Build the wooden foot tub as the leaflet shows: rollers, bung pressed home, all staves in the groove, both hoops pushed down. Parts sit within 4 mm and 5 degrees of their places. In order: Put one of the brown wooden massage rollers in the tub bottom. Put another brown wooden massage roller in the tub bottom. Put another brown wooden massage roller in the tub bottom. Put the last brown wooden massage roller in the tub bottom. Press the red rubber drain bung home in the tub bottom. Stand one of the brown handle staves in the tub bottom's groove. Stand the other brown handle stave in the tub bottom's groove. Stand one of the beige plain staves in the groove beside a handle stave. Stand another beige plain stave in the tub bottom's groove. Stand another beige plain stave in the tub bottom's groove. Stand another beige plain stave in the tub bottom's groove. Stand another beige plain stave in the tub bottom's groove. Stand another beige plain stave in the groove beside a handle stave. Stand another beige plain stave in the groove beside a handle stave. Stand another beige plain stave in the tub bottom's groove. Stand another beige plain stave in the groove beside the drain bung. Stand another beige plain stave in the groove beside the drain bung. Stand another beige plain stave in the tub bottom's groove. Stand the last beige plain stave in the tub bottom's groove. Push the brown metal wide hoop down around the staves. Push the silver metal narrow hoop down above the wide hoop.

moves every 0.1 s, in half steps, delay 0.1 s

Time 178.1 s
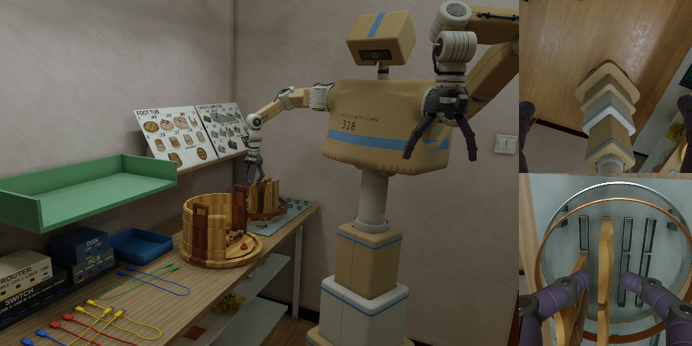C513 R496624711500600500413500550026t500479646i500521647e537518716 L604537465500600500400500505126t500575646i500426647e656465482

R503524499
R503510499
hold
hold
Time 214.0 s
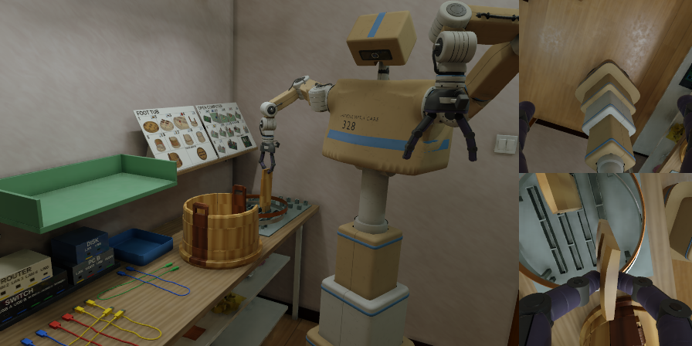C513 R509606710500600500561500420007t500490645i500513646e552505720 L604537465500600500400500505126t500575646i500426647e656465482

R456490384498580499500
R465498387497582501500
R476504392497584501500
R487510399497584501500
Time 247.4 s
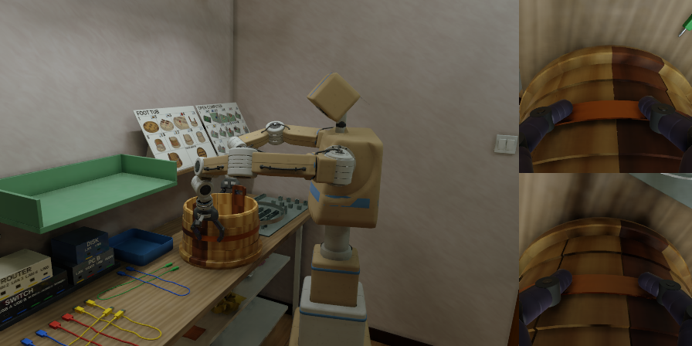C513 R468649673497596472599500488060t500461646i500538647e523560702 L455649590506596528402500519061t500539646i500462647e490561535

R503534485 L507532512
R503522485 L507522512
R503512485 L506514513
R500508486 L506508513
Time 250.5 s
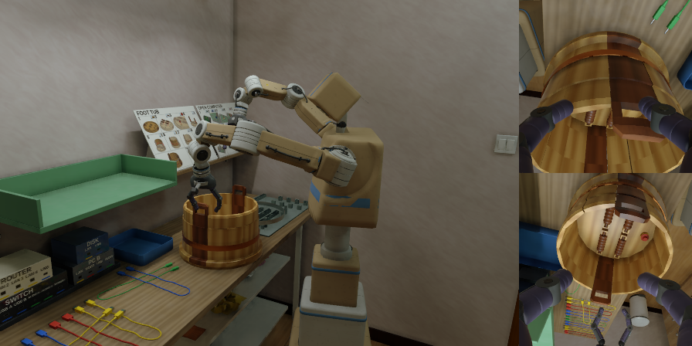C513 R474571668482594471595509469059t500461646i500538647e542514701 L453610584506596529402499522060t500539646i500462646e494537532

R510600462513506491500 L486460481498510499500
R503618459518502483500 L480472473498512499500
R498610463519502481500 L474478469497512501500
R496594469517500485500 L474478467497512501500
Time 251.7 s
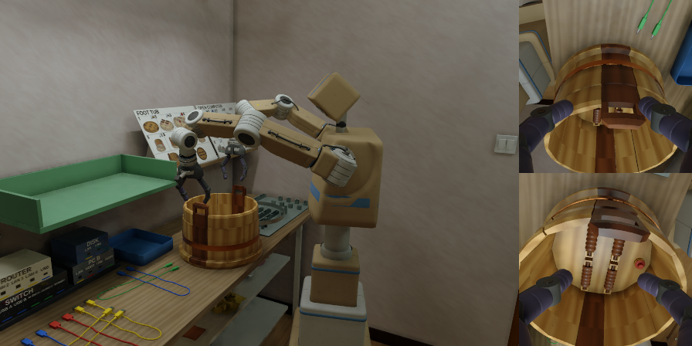C513 R474602658495599487594500467059t500461646i500538647e529526690 L445602576509596526406500534060t500539646i500462646e496533544

B501473477
B501462466
B501452457
B500442449
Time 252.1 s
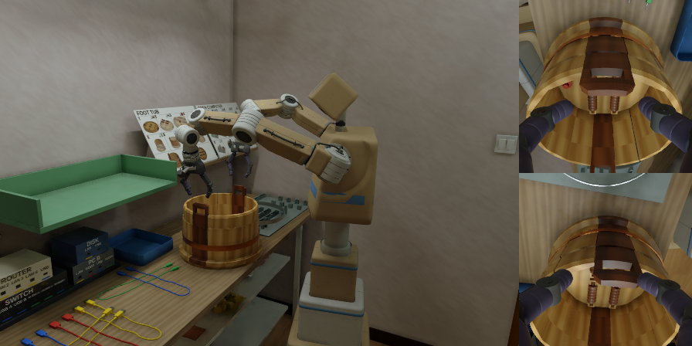C513 R483602683494599487591500458059t500461646i500538647e540526711 L446602604512596525409500542060t500539646i500462646e494533569

B500437445
B500434441
B500433441
B500436444
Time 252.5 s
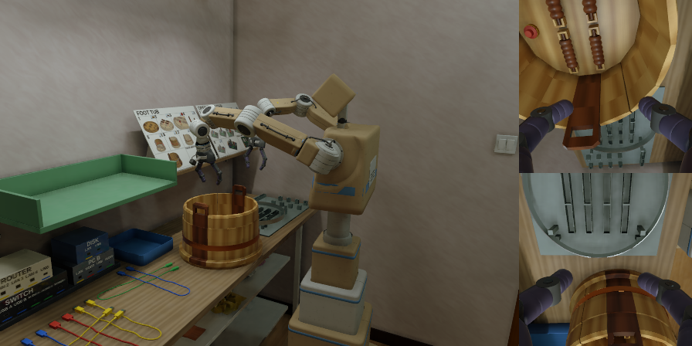C513 R503602725492599488583500444059t500461646i500538647e564526742 L454602653516596523418500557060t500539646i500462646e495533609

B500442449
B501451456
B501460464
B501471474
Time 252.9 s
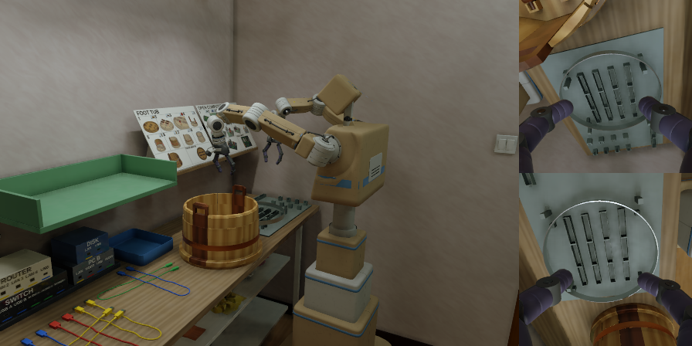C513 R524602755490599489575500434059t500461646i500538647e586526764 L466601691519596520426500567060t500539646i500462646e501533641

B500485487
hold
hold
hold
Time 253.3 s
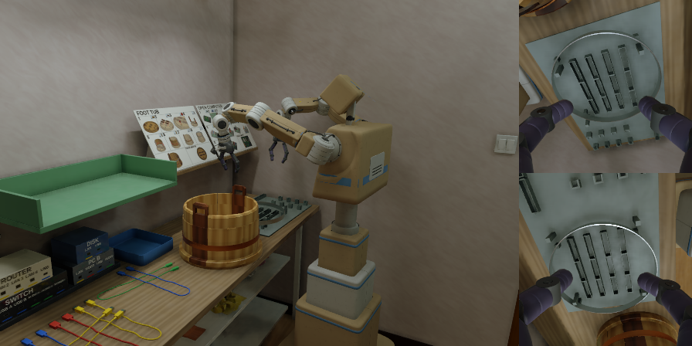C513 R528601759491599490573500432059t500461646i500538647e591526767 L468602696519596520427500569060t500539646i500462646e502533646

hold
hold
hold
hold
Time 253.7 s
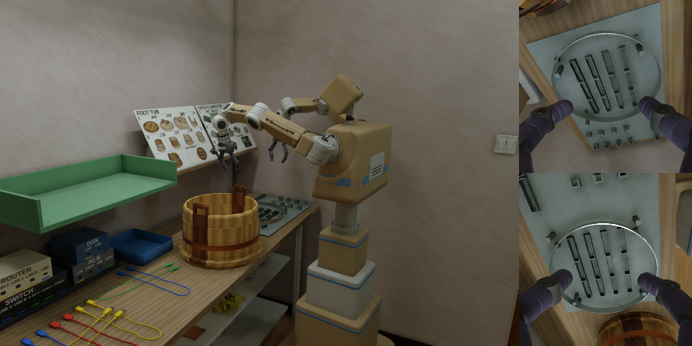C513 R528602760491599490573500432059t500461646i500538647e591526767 L468602697519596520427500569060t500539646i500462646e502533647

R502502497 L505502496
R502526497 L507524504503506507500
R502554497 L507550512506514516500
R501578498 L508580517509520523500
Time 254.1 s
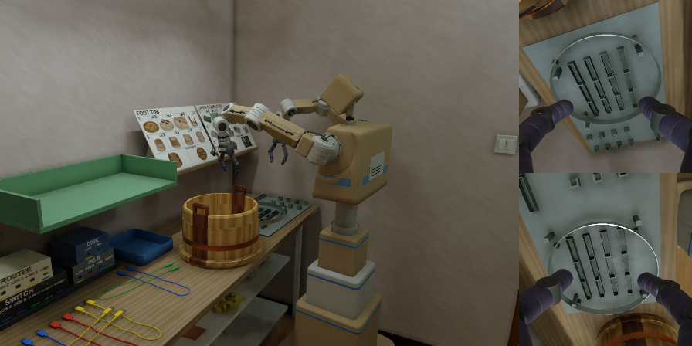C513 R528607759491599490573500432059t500461646i500538647e590529769 L468607698515596521431495572060t500539646i500462646e499535643

R501590498 L508596521513520525500
R502600497 L507608519515518521500
R502604497 L507612512512512515500
R504606498 L505604496502500501500
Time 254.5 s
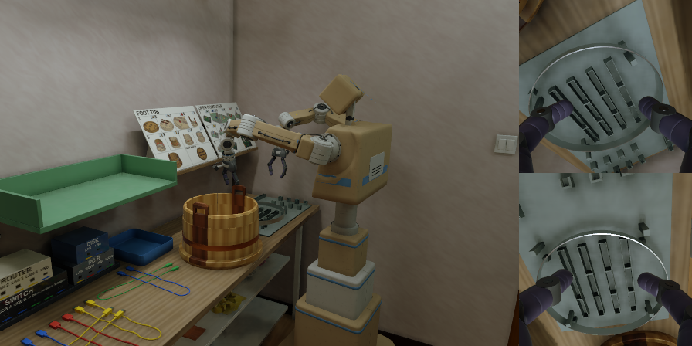C513 R527628759491599490573499432059t500461646i500538647e586542772 L469629702505596528442480579060t500539646i500462646e492547635

R503602499 L502592482493486488500
R503598499 L498590473488478478500
R503592499 L497592467486474474500
R503582499 L499584476491480480500
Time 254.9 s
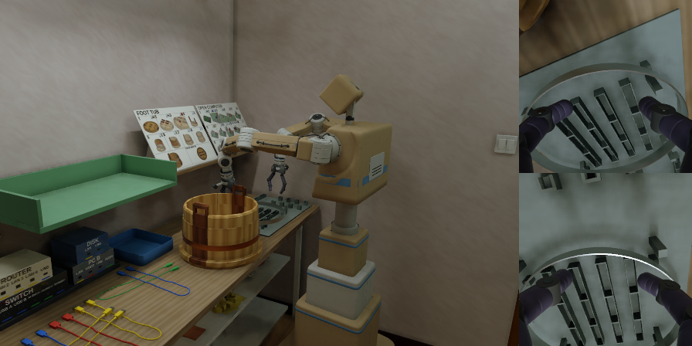C513 R527649759491599490573499432059t500461646i500538647e583555773 L468649697515596522430495572060t500539646i500462646e493561642

R504570498 L503572485495488490500
R504540498 L504540493
L505512496
hold
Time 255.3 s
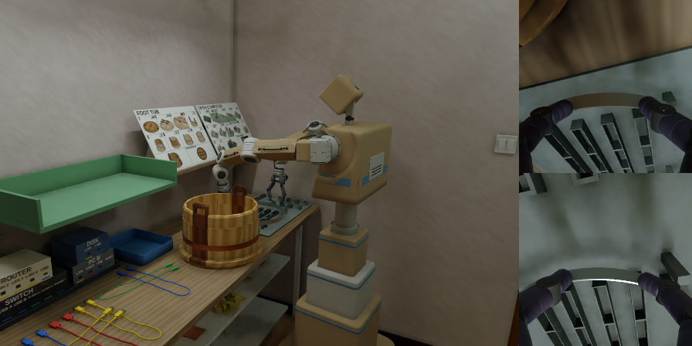C513 R527659759491599490573500432059t500461646i500538647e582562772 L468659695519596520427500568060t500539646i500462646e496569646

hold
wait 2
R503498502 L506496499
R502496504 L507496500
hold
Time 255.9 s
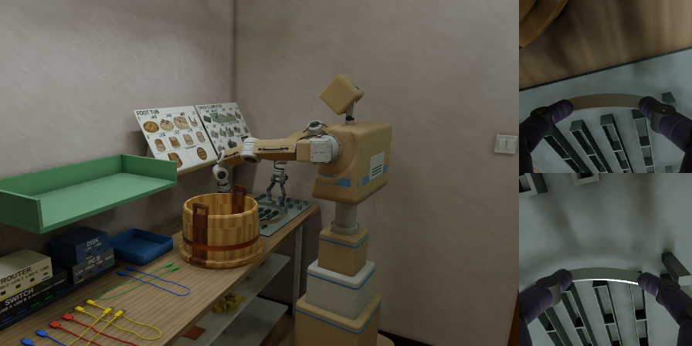C513 R527659759491599490573500432059t500461646i500538647e582562772 L468659695518596520427500568060t500539646i500462646e496569646

R503496499
hold
hold
R504510498 L508510495
R504524498 L508522495
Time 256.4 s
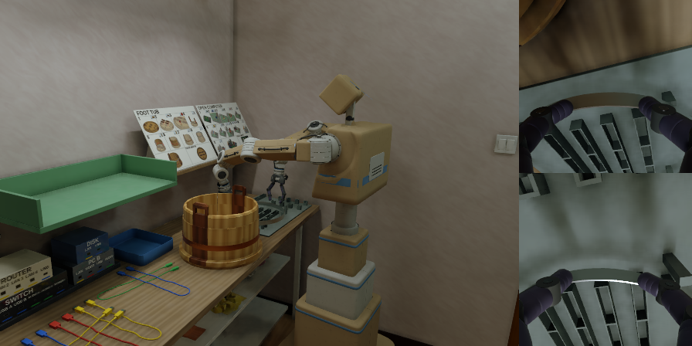C513 R527660759491599490573500432059t500461646i500538647e582563771 L468660695518596520427500568060t500539646i500462646e496570646

R504528498 L508526498
R502522497 L509520501
R497512491 L513512506
R493504486 L516506508
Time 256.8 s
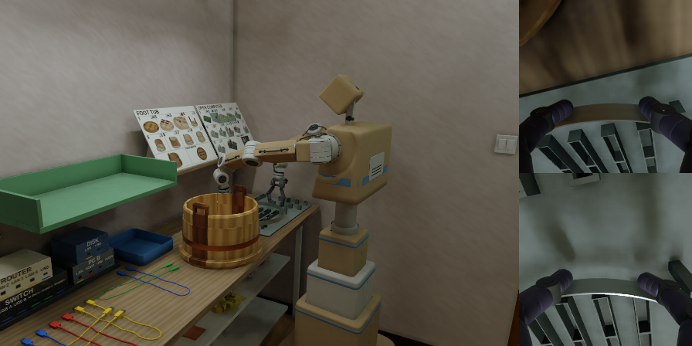C513 R526665758491599490573500432059t500461646i500538647e581566770 L469665696519596520427500568060t500539646i500462646e498574648

R493500486 L516500508
R493498488 L515496507
R493496488 L516494508
R494488487 L515486510t500500501
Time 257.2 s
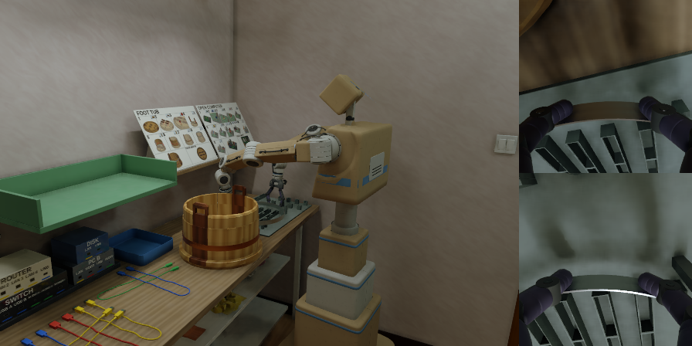C513 R525665757491599491573500432060t500461646i500538647e580567768 L470666697518597520426500568060t500539646i500462646e498574649

R496458488 L515458510
R494424487 L516422508
R494390487e504424505 L515390507
R494370487 L515372507
